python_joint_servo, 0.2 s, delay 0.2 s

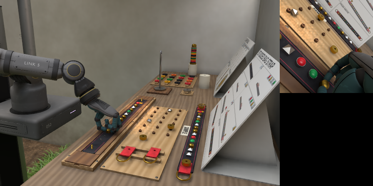R joints 95 71 90 129 -100 48 44, 452 -98 796, 0 0 -100, 100 1 0, 5, tips 15 25 91, 15 48 92, 5 37 55. Torso joints 433. Base. Camera 778 -741 1140, -32 91 -28, 94 33 1
arm.servo_j([1.662, 1.241, 1.568, 2.257, -1.749, 0.841, 0.760])
arm.gripper.move(0.005)
arm.move_thumb(0.015, 0.025, 0.091)
arm.move_index(0.015, 0.048, 0.092)
arm.move_middle(0.005, 0.037, 0.055)
torso.move(0.433)
base.move(0.000, 0.000, 0.000)

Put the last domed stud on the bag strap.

arm.servo_j([1.673, 1.229, 1.603, 2.255, -1.707, 0.856, 0.740])
arm.gripper.move(0.009)
arm.move_thumb(0.015, 0.022, 0.091)
arm.move_index(0.015, 0.052, 0.092)
